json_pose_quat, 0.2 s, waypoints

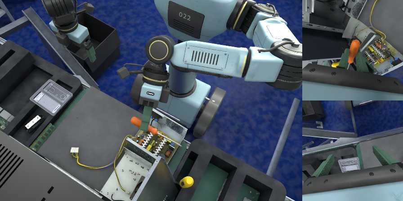R 415 -249 968, 0 0 -100, 0 100 0, 110. L 540 97 1009, 69 18 -70, -66 -26 -71, 21. Camera 740 235 1633, -39 -23 -89, -51 86 0
{"right": {"position": [0.415, -0.249, 0.968], "rotation": [0.000, -0.001, -1.000, -0.001], "gripper": 0.110}, "left": {"position": [0.540, 0.097, 1.009], "rotation": [0.294, -0.753, 0.533, -0.249], "gripper": 0.021}}

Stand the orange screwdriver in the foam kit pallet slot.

{"left": {"position": [0.531, 0.119, 1.015], "rotation": [0.289, -0.803, 0.421, -0.308], "gripper": 0.000}}
